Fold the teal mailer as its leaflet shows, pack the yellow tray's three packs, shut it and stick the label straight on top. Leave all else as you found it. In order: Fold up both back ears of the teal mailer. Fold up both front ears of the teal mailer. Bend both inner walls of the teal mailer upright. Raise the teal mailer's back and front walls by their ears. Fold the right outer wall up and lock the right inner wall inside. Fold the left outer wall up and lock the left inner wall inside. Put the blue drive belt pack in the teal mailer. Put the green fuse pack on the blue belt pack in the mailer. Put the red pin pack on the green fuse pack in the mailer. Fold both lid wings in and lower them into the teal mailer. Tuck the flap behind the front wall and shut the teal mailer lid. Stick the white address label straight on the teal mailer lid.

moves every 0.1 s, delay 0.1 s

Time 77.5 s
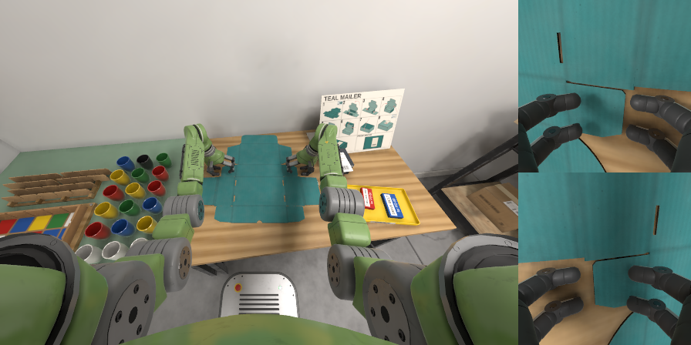C554 R544672376469595500405469500047t518468630i518531631m482531631r482469631e555608299 L457672376531595500405531500049t519533630i518468631m482468631r482532631e444618299 E500554

R494502497 L509502497t500498501
R492502497 L510502497
R492502497 L508502497
R494502498 L506502498t500498500
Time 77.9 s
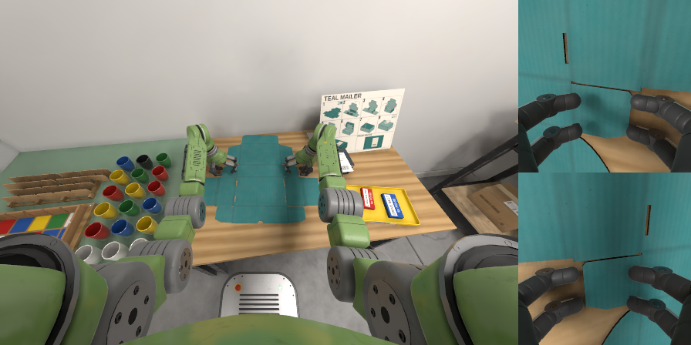C554 R542671375469595500405469500048t518468631i518531631m482531631r482469631e554608298 L460672375531595500405531501048t519533631i518468631m482468631r482532631e445618298 E500554

R495501498 L505501498t500497500r500499500
R496500498t500503500r500502500 Lr500498500
R496498498t500504500r500503500 L504498498t500495500
R496495498t500505499 L504495498t500494499r500497500
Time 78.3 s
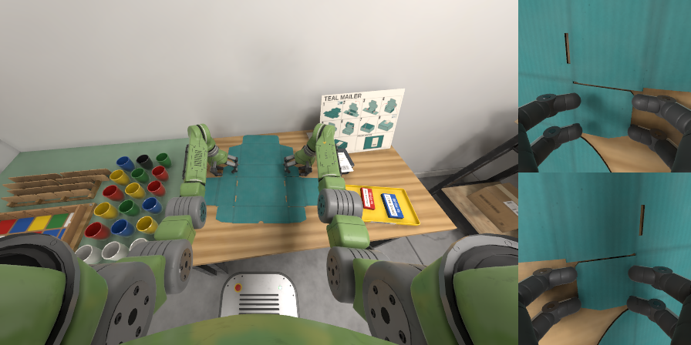C555 R542671375468595500405468500050t518465631i518531631m482531631r482466631e554608298 L461671375532595500405532501050t519535631i518468631m482468631r482534631e446618298 E500554

R496492498t500506499r500504499 L505492498
R495490498t500507498r500505499 L505490498t500493498r500495499
R494489497t500508498r500506499 L506488497t499492498
R492488497 L507487497
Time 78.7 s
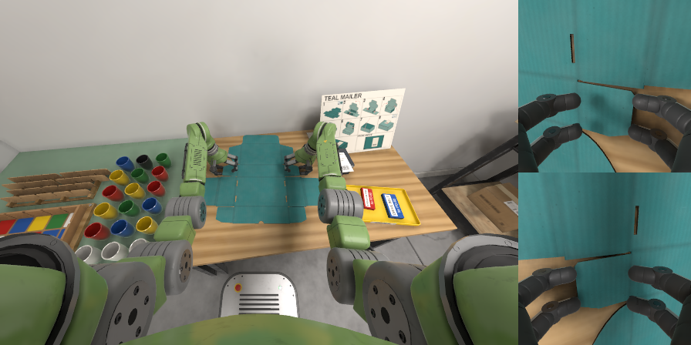C555 R541669374468595500405468500051t518465632i518531631m482531631r482465631e554608297 L461669375532595500405532501050t519535632i518468631m482468631r482534631e446618297 E500554

R490486498t500508499r500507499 L510486498t500491499r500494499
R488485498t500508499r500507498 L512485499t500491499r500494499
R485486498t500509499 L515485499
R483487499t500508500r500506499 L518487498t500491500r500495499
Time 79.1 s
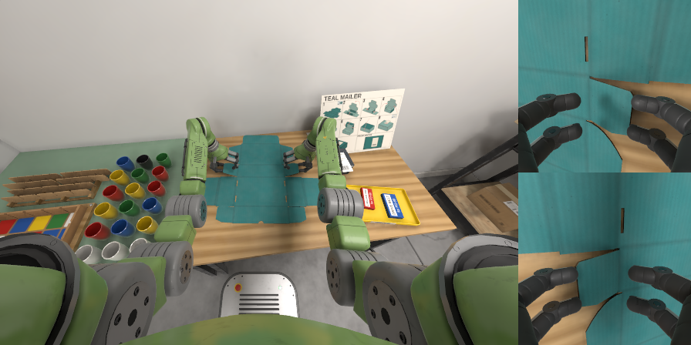C554 R539662375469595500405469500048t518467631i518531631m482531631r482467631e553606298 L463662375532595500405532501049t518533631i518468631m482468631r482532631e447616299 E500554

R481489499t500506501 L520489498
R480491498t500503502 L520491498r500499500
R481494498r500499501 L520494498t501499502r500501501
R481497498t500498503r500497502 L519496498t501502503r500503501
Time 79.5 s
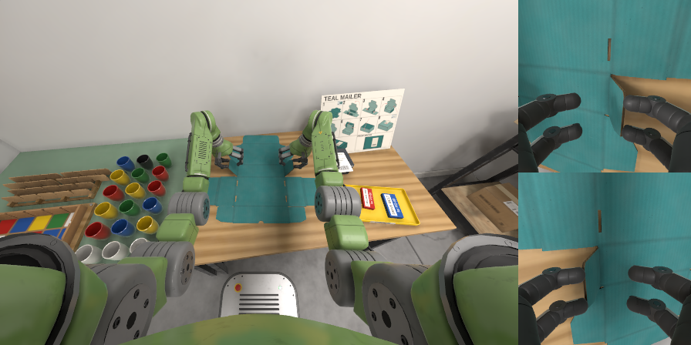C554 R533656375468595500405468500041t518474630i518531631m482531631r482474629e550604298 L470656375532595500405532501040t518524629i518468631m482468631r482527629e449614300 E500554

R481501498t500497503r500496502 L519500498t501505503r500504501
R480506498t500496502r500495502 L520505498t500506503
R480512498t500495502r500494502 L520512498t500507503
R480518498t500494503r500493503 L520517498t500508503
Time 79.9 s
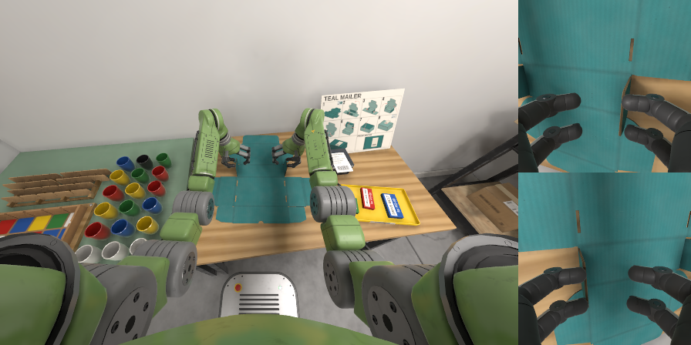C554 R524655375468595500405468500040t518475629i518531631m482531631r482474628e546604299 L479655375532595500405532501039t519524629i518468631m482468631r482531631e454614300 E500554

R482524498t500492504r500491504 L518519499t500507502
R485519500r500497501 L516517500
R489518498t500497500r500500499 L512518498
R491518497 L509518498
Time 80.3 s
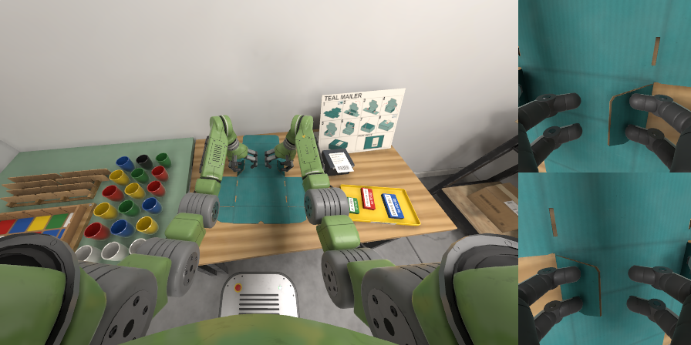C555 R518662374468595499405468500047t518468632i518531631m482531631r482467632e544607297 L485662374532595499405532500048t519533632i518468631m482468631r482531631e456616298 E500554

R494515498 L505515498
R496511499 L503512498
R499507499 L501506499
hold
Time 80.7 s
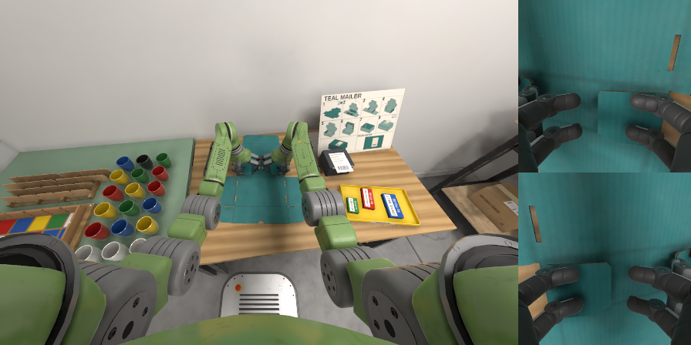C555 R515669374467595499405467500048t518467632i518531631m482531631r482468631e542610297 L488669374533595500405533501048t519533632i518468631m482468631r482531631e457618298 E500554

Rt500500501 Lt499500500
R500499499
hold
hold
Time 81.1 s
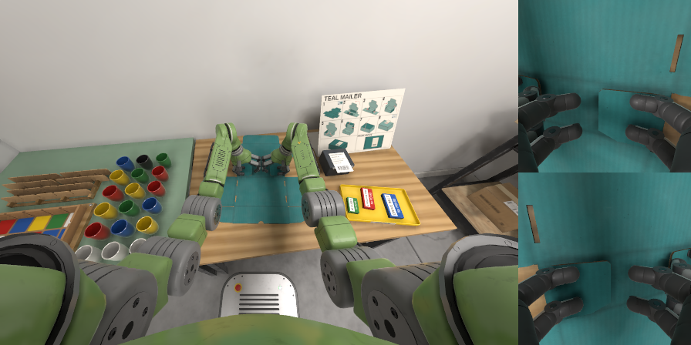C555 R515669374467595500405467500048t518468632i518531631m482531631r482468631e542610297 L488669374533595500405533500048t518532632i518468631m482468631r482531631e457618298 E500554

L500500499t500500501
R500498499e500495501 L500498499
R500492499t500501500e500489501 L500492499t500499501
R500484499e500482501 L500484499t501499500e500484502
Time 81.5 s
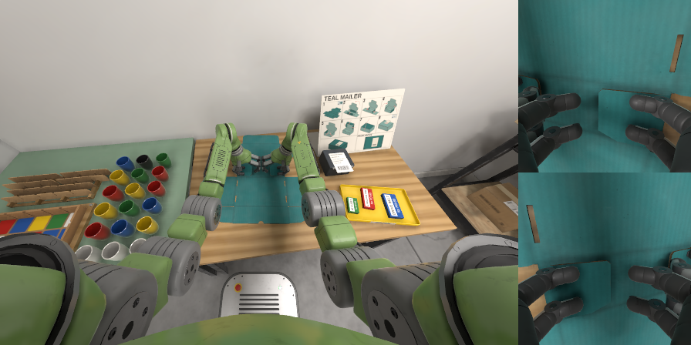C555 R515670374467595500405467500048t518467632i518531631m482531631r482468631e542610297 L488670374533595500405533500048t518532632i518468631m482468631r482531631e457618298 E500554

R500477499e500476501 L500477499e500478502
R500471499e500474501 L500471499e500474502
R500468499e500473501 L500468498e500473502
R500473498t500500499e500475501 L500473498t500500499e500475502
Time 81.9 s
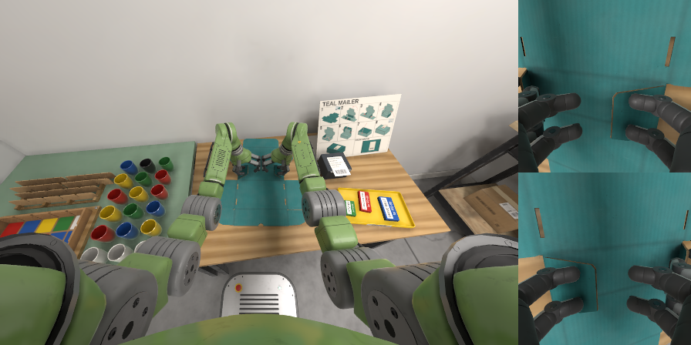C555 R515668374467595500405467500047t518468632i518531631m482531631r482468631e543609297 L488669374533594500406533500047t519531632i518468631m482468631r482531631e457618298 E500554

R500477499e500476502 L500476499e500476502
R500479499e500477502 L500478499t500500499e500476502
R500480499t500500499e500477502 L500480500t500500499e500476502
R500485499e500481501 L500486499e500480501
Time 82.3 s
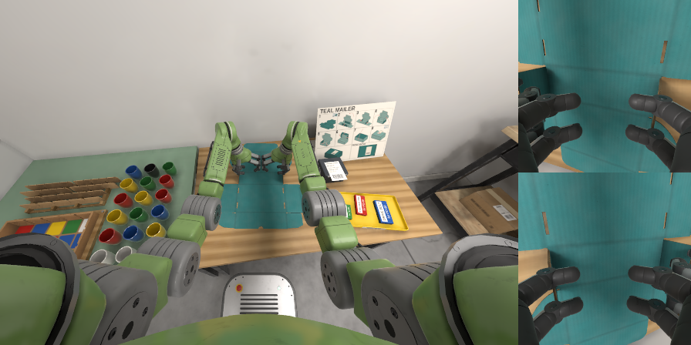C555 R515668374467595500405467500047t518468631i518531631m482531631r482468631e543609297 L488668374533595500405533501047t519531631i518468631m482468631r482531631e457618298 E500554

Re500490502
hold
hold
hold
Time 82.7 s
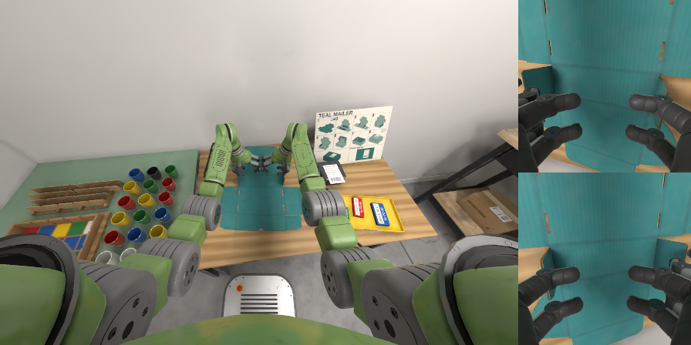C555 R515669374467595500405467500047t518468631i518531631m482531631r482468631e543609297 L488670374533594500406533500047t519531631i518468631m482468631r482531631e457618298 E500554

hold
R504499490 L496499491
R510500480501501499500 L490500481500500501500
R517502467501501497500 L483502467500500503500
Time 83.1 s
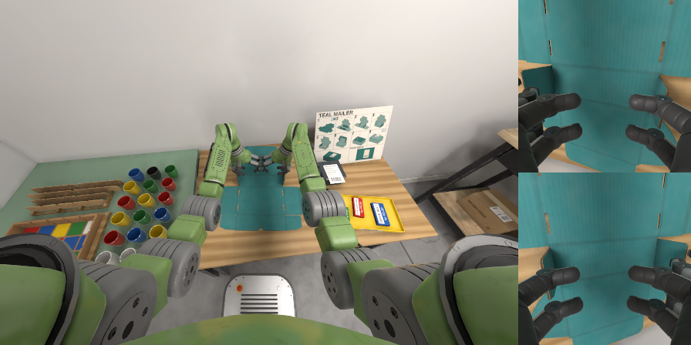C555 R515669373467595500405467500047t518468631i518531631m482531631r482468631e543610295 L487669373533595500405533500047t519531631i518468631m482468631r482531631e457619296 E500554

R523504456500500497500 L477504457500501503500
R526510449500500498500 L474509451500501502500
R528516448 L472515450
R528522450 L472522450499500500500
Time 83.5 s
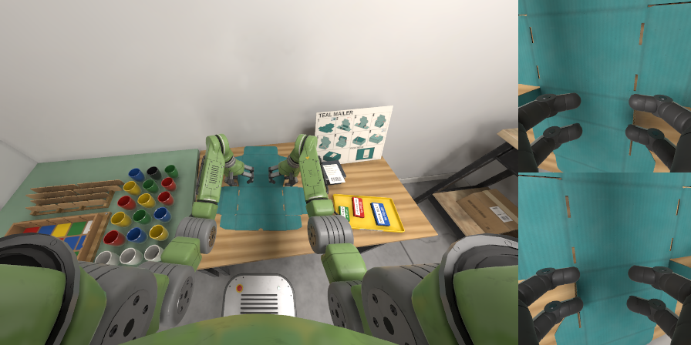C555 R524672357470596501404470501047t518468631i518531631m482531631r482468631e546618279 L478671357530596501404530501047t519531631i518468631m482468631r482531631e453627281 E500554

R528526452499500502500 L472527452499500499500
R526529454 L473528454499500498500
R524527456499499502500e502507461 L475527456499500498500
R521524460e500504467 L478524461
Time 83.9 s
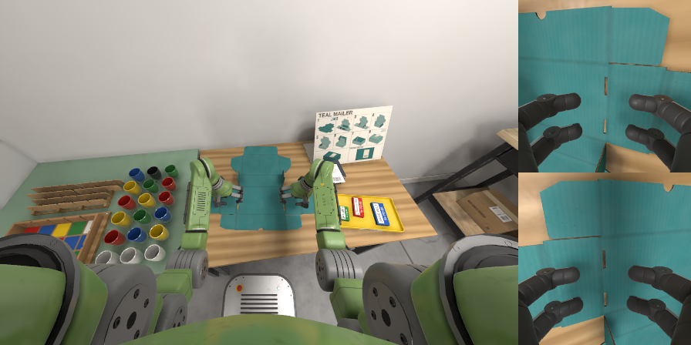C554 R537684335468595501405468501047t518468631i518531631m482531631r482468631e549625255 L465683335532595500405532501047t519531631i518468631m482468631r482531631e448636257 E500554

R518520466e499504472 L482521467
R512515475e498504480 L487516475500500500500
R507509485e498501488 L492509484
R504504493e499500495 L496504493
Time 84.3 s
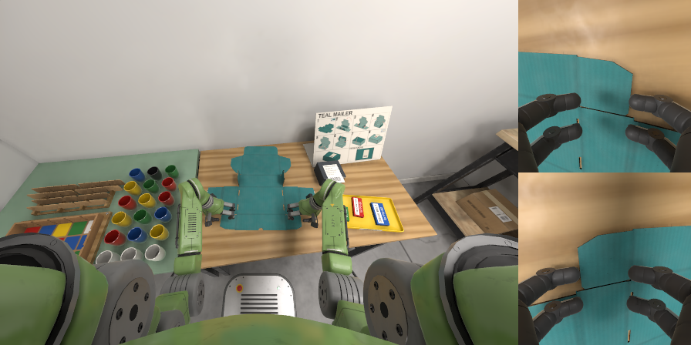C554 R543691323467595501405467501047t518468631i518531631m482531631r482468631e549627247 L459691324533595500405533501047t519531631i518468631m482468631r482531631e448638248 E500554

Re500500498
hold
hold
hold
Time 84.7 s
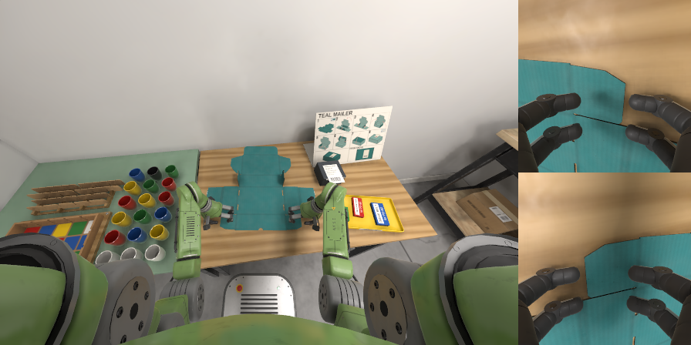C554 R544692321468595501405468501047t518468631i518531631m482531631r482468631e549627245 L458692322532595500405532501047t519531631i518468631m482468631r482531631e449638246 E500554

hold
hold
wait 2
R499503500 L501504499
R498508500 L501508499
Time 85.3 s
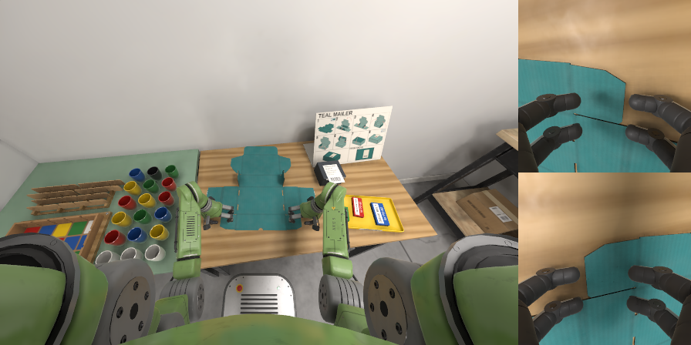C554 R544692321468595500405468501047t518468631i518531631m482531631r482468631e549627246 L458692322532595500405532501047t519531631i518468631m482468631r482531631e449638246 E500554

R499509500500500501500 L501509499
R499507499 L501507499
L501504499500500500500
R499503499
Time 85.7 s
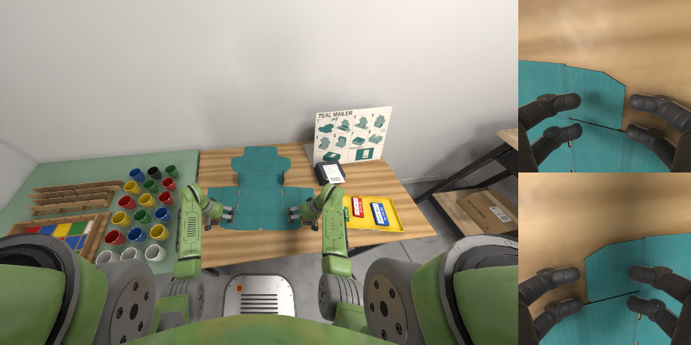C554 R544695322468595500405468501047t518469630i518531631m482531631r482468631e549628247 L458695323532595500405532501047t519531630i518468631m482468631r482531631e449639246 E500554

hold
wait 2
Lt499501501
R497502499 L502502499
R496502499t500499501 L504502499
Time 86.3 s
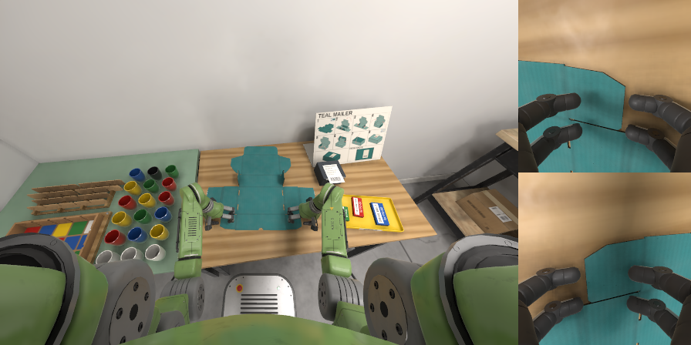C554 R544695322468595500405468501047t518469630i518531631m482531631r482468631e549628247 L458695323531595500405531501047t519531630i518468631m482468631r482531631e449639247 E500554

R493502499t500500501 L506502500
R492502499 L508502499
R492502499 L508502499
R494502498t500502500 L506502499t500498500
